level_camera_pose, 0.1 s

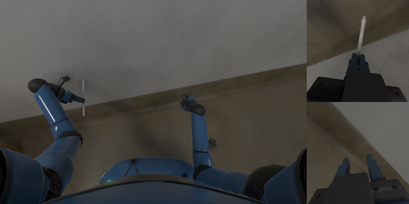R 217 721 528, -13 60 79, 43 -68 59, 46. L -455 635 458, 42 87 26, -79 21 58, 9. Base. Head 0 55. Camera 1003, 0 82 57, 100 0 0
R554680382487560579543432559046 L386659364542587526421521558009 B500500500 E500500

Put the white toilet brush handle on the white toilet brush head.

R559693377496572569542438566046 L386659364542587526421521558000 E499500
